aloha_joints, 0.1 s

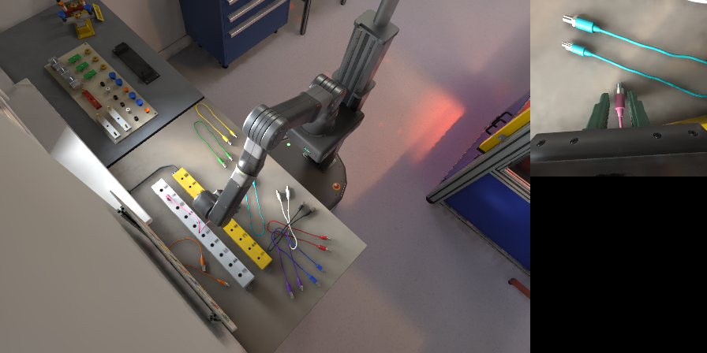R joints -6 66 68 7 74 11, 550 10 20, -47 7 -88, 15 99 0, 26. Torso joints 507. Base. Camera 808 355 1302, -31 -25 -92, -71 71 5
[-0.099, 1.149, 1.188, 0.123, 1.293, 0.190, 0.24, 0.507, 0.000, 0.000, 0.000]

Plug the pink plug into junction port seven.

[-0.099, 1.149, 1.187, 0.123, 1.293, 0.190, 0.00, 0.507, 0.000, 0.000, 0.000]
